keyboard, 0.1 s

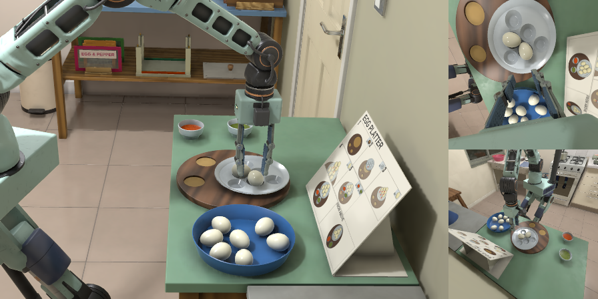R 100 715 1249, 0 100 1, 99 0 15, 44. Camera 819, 2 48 88, 100 -5 0

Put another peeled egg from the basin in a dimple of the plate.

> a7 s25 i1 e7 j1
